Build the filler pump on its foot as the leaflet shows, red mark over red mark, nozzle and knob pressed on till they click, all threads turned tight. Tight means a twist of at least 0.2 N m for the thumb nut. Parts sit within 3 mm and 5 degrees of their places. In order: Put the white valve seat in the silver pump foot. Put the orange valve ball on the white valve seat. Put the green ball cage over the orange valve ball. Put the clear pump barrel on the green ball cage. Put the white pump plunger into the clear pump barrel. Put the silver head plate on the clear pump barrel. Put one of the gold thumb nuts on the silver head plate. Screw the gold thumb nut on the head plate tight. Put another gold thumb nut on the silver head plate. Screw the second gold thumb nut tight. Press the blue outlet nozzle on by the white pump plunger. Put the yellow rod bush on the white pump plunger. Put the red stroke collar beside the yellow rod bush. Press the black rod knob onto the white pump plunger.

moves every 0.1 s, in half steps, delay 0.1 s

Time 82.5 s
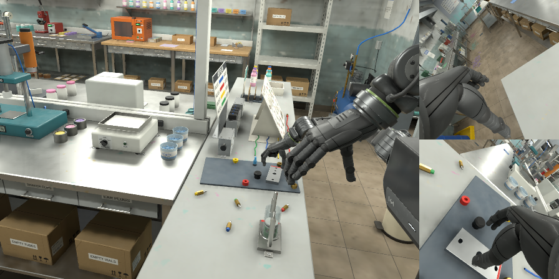C524 R574661555499600499404499529060t513503605i520575605m505575605r492534555l482533550e670620569 L549565369500600500600500498081t513510603i518411604m503410605r489410602l476412586e632554338

hold
hold
hold
hold
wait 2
R502498496
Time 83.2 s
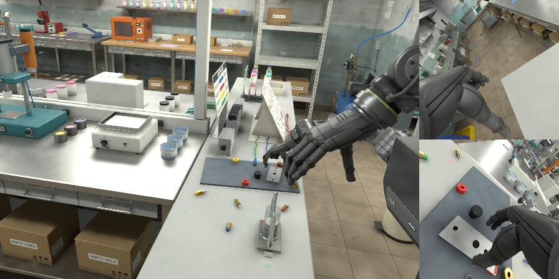C524 R576664559500600500405500530060t513503605i520575605m505575605r492534555l482533550e673622568 L549565369500600500600500498081t513510603i518411604m503410605r489410602l476412586e632554338

hold
R502498496
hold
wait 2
R503520500
R504540499
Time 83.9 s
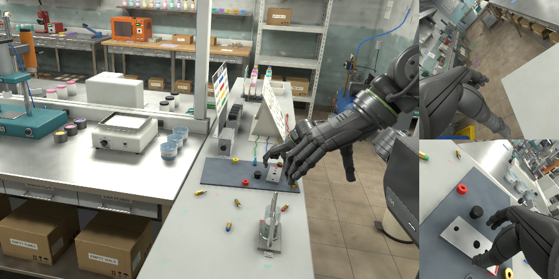C524 R576664559500600500405500530060t513503605i520575605m505575605r492534555l482533550e673621568 L549565369500600500600500498081t513510603i518411604m503410605r489410602l476412586e632554338

R504548499e500488503
R504542499e495484504
R503524500e497490503
hold
R502502499
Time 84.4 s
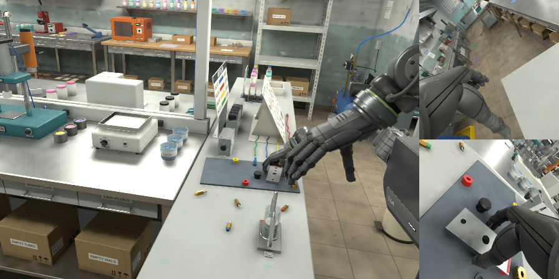C524 R577673559500600500405500530060t513503605i520575605m505575605r492534555l482533550e672619568 L549565369500600500600500498081t513510603i518411604m503410605r489410602l476412586e632554338

Rt500502500i500497500m500497500
Rt500508500i500495500m500495500
Rt500504500i500495500m500495500
Rt500504500i500495500m500495500
Rt500499500i500495500m500495500
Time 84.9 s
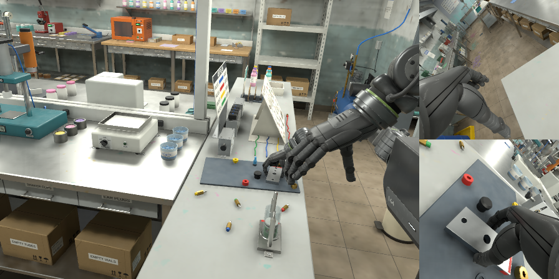C524 R577673559500600500405500530053t513507605i520572605m505572605r492534555l482533550e672620568 L549565369500600500600500498081t513510603i518411604m503410605r489410602l476412586e632554338

Rt500503500i500499500m500499500
Rt500509500i500498500m500498500r500500498l501500498
Rt501514499i500497500m500497499
Ri500496500m500496499r500500497
Rt501513499i500493500m500494499l501500498
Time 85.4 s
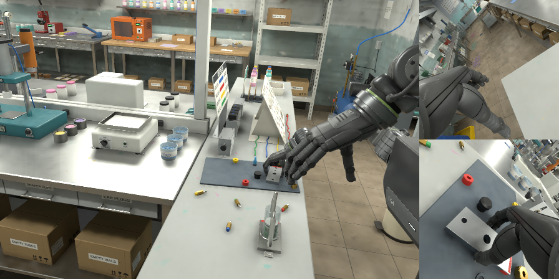C524 R577673559500600500405500530048t513509605i520570605m505570605r492534554l482533548e672620568 L549565369500600500600500498081t513510603i518411604m503410605r489410602l476412586e632554338

Rm500493499r500500498
Rr500500498l501500498
Ri499493499r500500498l500500498
hold
R500494497r500500498l500500498
R499478486
R495458468
R491438441500498500500r500501498l500501499
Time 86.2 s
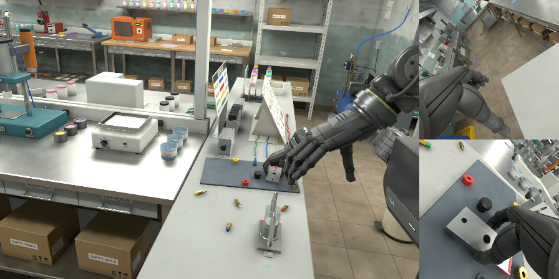C524 R577673558500600500405500530048t513509605i520569605m505569605r492534549l483533545e672619568 L549565369500600500600500498081t513510603i518411604m503410605r489410602l476412586e632554338

R486426419
R482424404500496500500
R480426398500496500500
R480430395500496500500r499501499l500501499
R480432393500496500500
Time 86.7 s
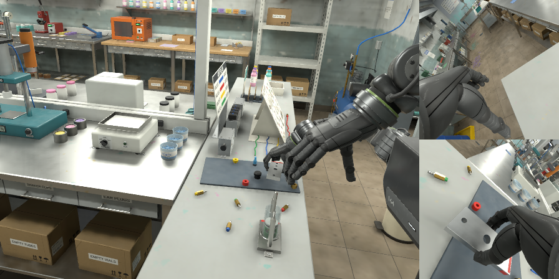C524 R573658542500600500404500528048t513509605i520569605m505569605r492534548l482534544e663615570 L549565369500600500600500498081t513510603i518411604m503410605r489410602l476412586e632554338

R482436391500496500500
R479438391500494500500
R479438391e391428480
R479440388498496501500e392416469
R481442387498496501500e396402453
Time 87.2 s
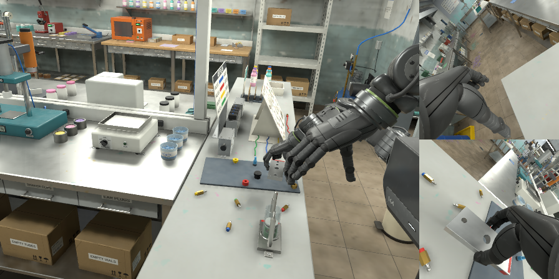C524 R568644518500600500403500525048t513509605i520569605m505569605r491535547l482535543e641602569 L549565369500600500600500498081t513510603i518411604m503410605r489410602l476412586e633554338

R481444387e403388437
R478446387500496500500e412378422
R478448387500496500500e427366402
R480452385500494500500e441370391
R480456385e447394389
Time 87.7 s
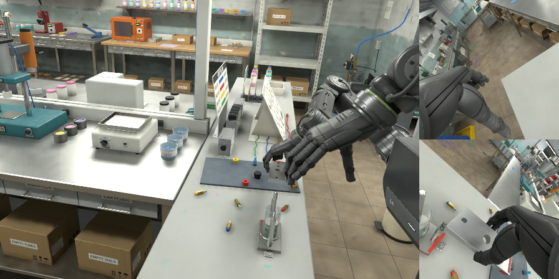C524 R563633493500600500403500523048t513509605i520569605m505569605r491535547l482535543e620577555 L548565369500600500600500498081t513510603i518411604m503410605r489410602l476412586e633554338

R480466385498494501500e445428393
R479480388e444458401
R483502411498494501500e449480421
R488518438
R495518468
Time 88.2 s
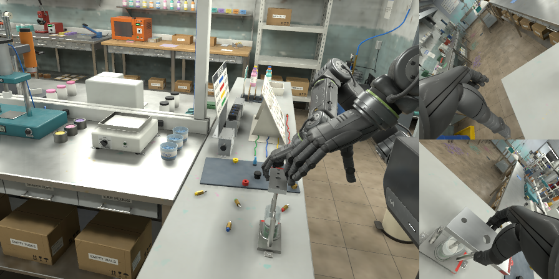C524 R558627468500600501402500519048t513509605i520569605m505569605r491535547l482535543e608561532 L549565368500600500600500498081t513510603i518411604m503410605r489410602l476412586e633554338

hold
hold
hold
hold
hold
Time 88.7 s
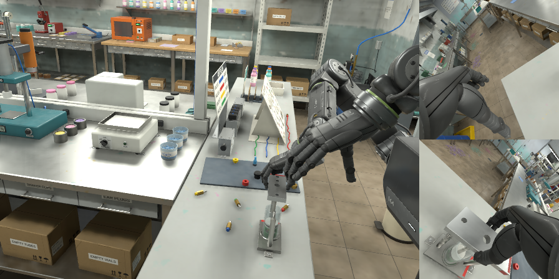C524 R557629464500600500402500518048t513509605i520569605m505569605r491535547l482535543e604561528 L549565368500600500600500498081t513510603i518411604m503410605r489410602l476412586e633554338

hold
R503498503
R504498505
hold
hold
hold
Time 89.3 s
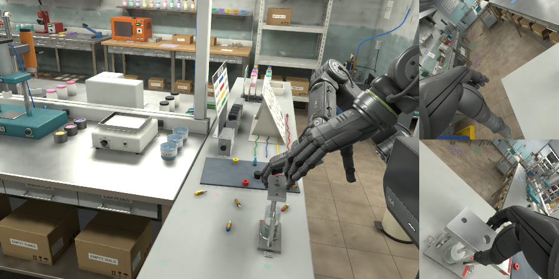C524 R557629464500600500402500518048t513509605i520569605m505569605r491535547l482535543e605561529 L549565368500600500600500498081t513510603i518411604m503410605r489410602l476412586e633554338

R500502500500500497500
R498508501
R498512501
R501512502
R503514500
R504518502
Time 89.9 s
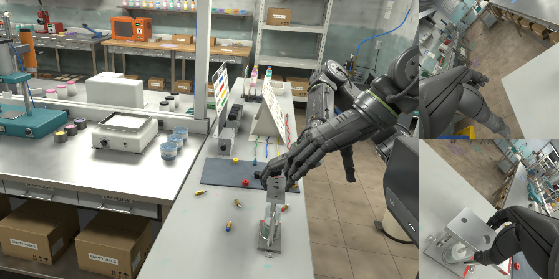C524 R556632464501600500402501518048t513509605i520569605m505569605r491535547l482535543e603562528 L548565368500600500600500498081t513510603i518411604m503410605r489410602l476412586e633554338

R504526502
R506530501
R503526500
R503518500
hold
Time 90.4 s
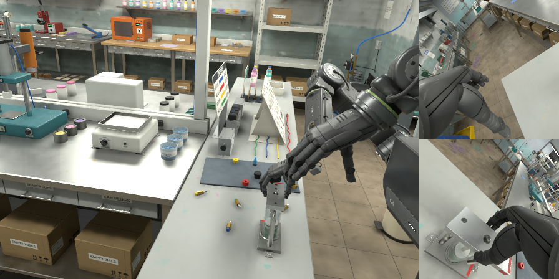C524 R557637464501600500402501518048t513509605i520569605m505569605r491535547l482535543e601565528 L548565368500600500600500498081t513510603i518411604m503410605r489410602l476412586e633554338

R504502502
hold
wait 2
R501502502
R501508502500498500500
R503514500e495502494
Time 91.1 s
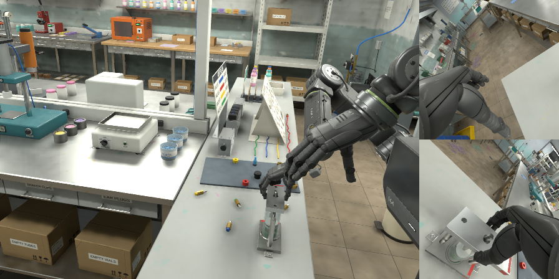C524 R557639464501600500402501518048t513509605i520569605m505569605r491535547l482535543e600565527 L549565368500600500600500498081t513510603i518411604m503410605r489410602l476412586e633554338

R503518500
R503526500
R503532500
R503530500t499513499i500494500r500501500
R501522502
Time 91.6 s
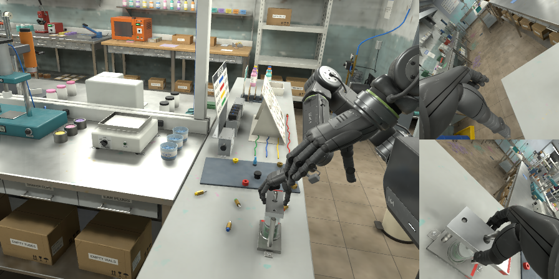C524 R557644464501600501402501517048t513509605i520569605m505569605r491535547l482535543e598567526 L549565368500600500600500498081t513510603i518411604m503410605r489410602l476412586e633554338

R501512502
hold
hold
R501498502
hold
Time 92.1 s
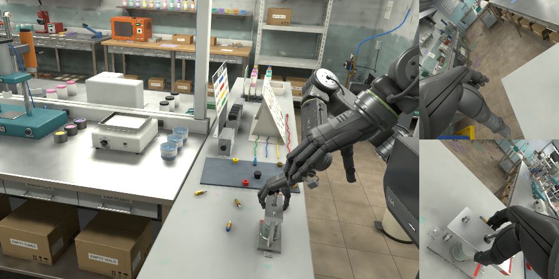C524 R557648464501600500402501517048t512508605i520569605m505569605r491536547l482535543e597569526 L548565368500600500600500498081t513510603i518411604m503410605r489410602l476412586e633554338

Rt501510499i500496500m500496499
Rt500503500i500499500m500499500
Rt500499500i500501500m500501500
R501494502t500499500i500501500m500501500
R504488505t500498500i500502500m500502500
R507472518501498502500t500498500i500503500m500503500
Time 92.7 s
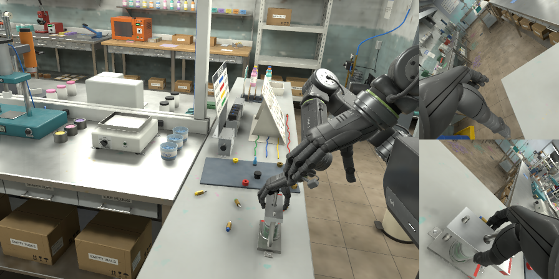C524 R557647464501600500402501517051t512507605i520570606m505570605r491536547l482535543e597569526 L549565368500600500600500498081t513510603i518411604m503410605r489410602l476412586e633554338

R512460537501492502500t500496500i500505500m500505500r500499501l500500501
R521460571500484500500t500497500r500499504l501498502e564496582
R526468600500474500500m500503500r500499503l500499504e587518617
R531480619500470500500r500499506l500499503e603562643
R535488626500468500500t500501500i500498500m500497500r500499506l500500505e614604647
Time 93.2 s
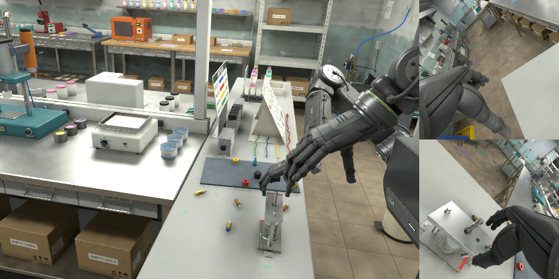C524 R559640475500600501400500509059t512503605i520575606m505575605r492535550l482533545e607568539 L548565368500600500600500498081t513510603i518411604m503410605r489410602l476412586e633554338

R534498629500470500500t500507500i500493500m500491500e625622633
R534504629500470500500t500510500i500489500m500488500e633632608
R536508628502472499500t500510500i500489500m500490500
R536510628502472499500t500508500i500495500
R533514627502474499500t500503500i500497500
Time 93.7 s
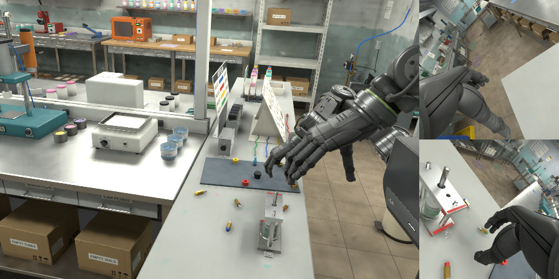C524 R566639500500600500401500487044t512510605i520567606m505566605r492534556l482533549e635594567 L549565369500600500600500498081t513510603i518411604m503410605r489410602l476412586e633554338

R533516627500474500500t500503500
R533520627500474500500t501503499i499496499m500497499r500500499
R533520627502472499500t500502500i500499500m500499500
R535524626502472499500
R535524626502472499500m500501500e558528489
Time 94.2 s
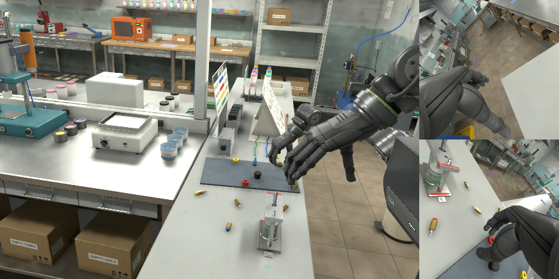C524 R573643528500600499405500467032t513517605i520561605m505561605r492534556l482533550e661617570 L549565369500600500600500498081t513510603i518411604m503410605r489410602l476412586e632554338

R534528625502472499500m500501500e547514491
R534530625503472500500e532494495
R532536623503472500500e522484498
R533540620502472499500e510472502
R530546614502470499500e492468506
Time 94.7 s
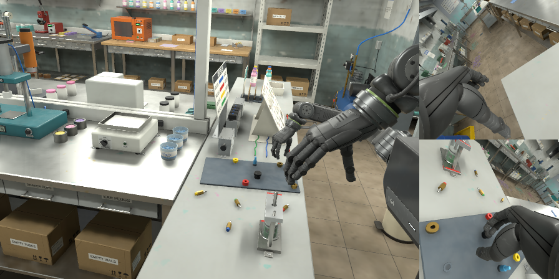C524 R581650559500600500416500446033t512517605i520562606m505562605r492534555l482533550e672620568 L549565369500600500600500498081t513510603i518411604m503410605r489410602l476412586e632554338

R527552604500470500500e481472508
R521554581500478500500
R513550554503488500500
R507534528
R503516510503498500500
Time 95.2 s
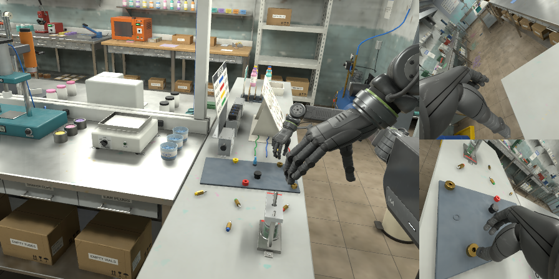C524 R586662580500600499427499431033t512517605i520562606m505562605r492534555l482533550e669616569 L548565369500600500600500498081t513510603i518411604m503410605r489410602l476412586e632554338

hold
hold
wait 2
R502496496
R501496494
hold
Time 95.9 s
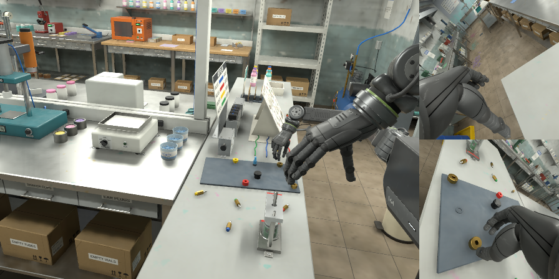C524 R587664581500600500428500431033t512517605i520562606m505562605r492534555l482533550e669615569 L549565369500600500600500498081t513510603i518411604m503410605r489410602l476412586e632554338

hold
hold
R503518497
R504538499
R504548499
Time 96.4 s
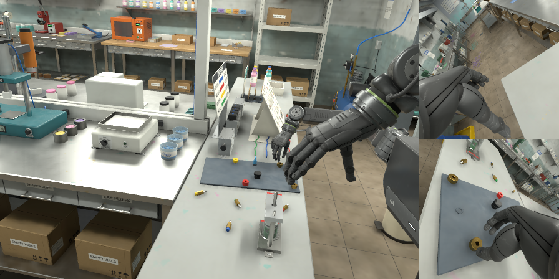C524 R586666581500600500428500431033t512517605i520562606m505562605r492534555l482533550e669615569 L549565369500600500600500498081t513510603i518411604m503410605r489410602l476412586e632554338

R504542499
R504526499
hold
R502500499
Rt500504500i500496500m500497500
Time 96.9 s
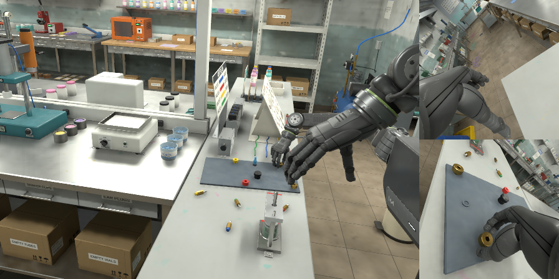C524 R587673581500600500428500431033t512517605i520562606m505562605r492534555l482533550e668616570 L549565369500600500600500498081t513510603i518411604m503410605r489410602l476412586e632554338

Rt500506500i500494500m500495500
Rt500506500i500494500
Rt500506500i500494500m500495500
Rm500495500
Rt500503499i499498499m500499500
Rt501505498i499498499m500499499r500500499l500500499
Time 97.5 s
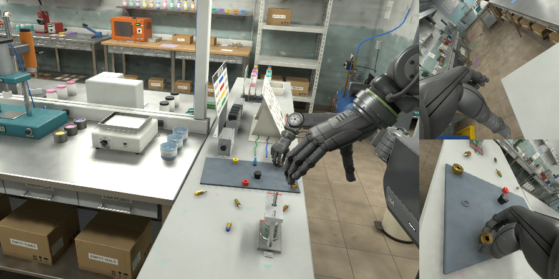C524 R587672581500600500428500431020t512523605i521555606m505556605r492534555l482533550e668615570 L549565369500600500600500498081t513510603i518411604m503410605r489410602l476412586e632554338

Rt501508498i499496499m500498499r500500498l500500498
Ri500495499m500496499
Rt500506499r500500498l500500498
hold
hold
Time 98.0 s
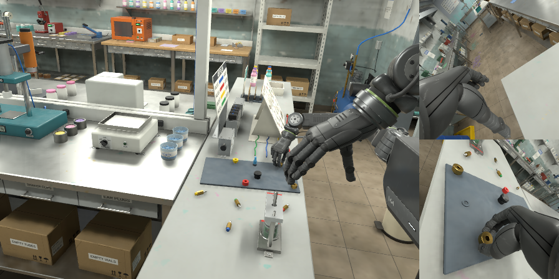C524 R587673581500600500428500431019t513524605i521554606m506556605r492534553l482533548e668616570 L549565369500600500600500498081t513510603i518411604m503410605r489410602l476412586e632554338

R498480481500494500500r500501498
R493462462500486500500
R486448434500472500500
R478442412500460500500
R473442393500452500500
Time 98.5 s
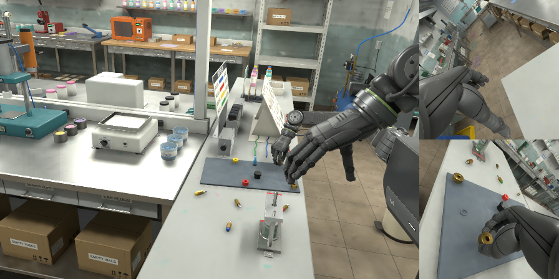C524 R585668576500600500433500425019t512523605i521554605m506555605r492535551l482533547e668615570 L549565369500600500600500498081t513510603i518411604m503410605r489410602l476412586e632554338

R471444385500450500500
R470446380500450500500
R471448377499450498500
R471450377497452500500
R469452376497454500500t502507498l501500499
